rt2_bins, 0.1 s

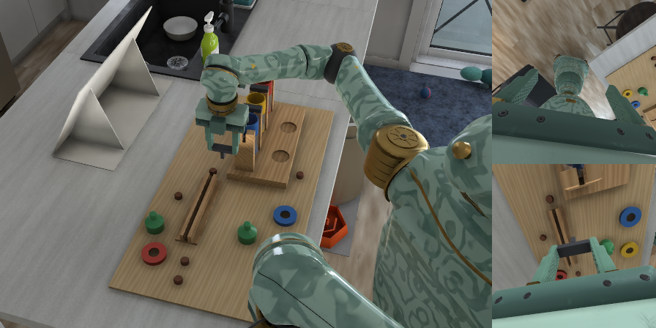R 282 -556 1100, 1 0 -100, -79 61 -1, 49. L 435 49 1298, 0 0 -100, 0 -100 0, 110. Base. Camera 599 312 1983, -28 -64 -71, -92 40 0

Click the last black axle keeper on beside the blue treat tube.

0 116 120 137 128 128 128 172 128 128 128 128 128 128 0 128 128 128
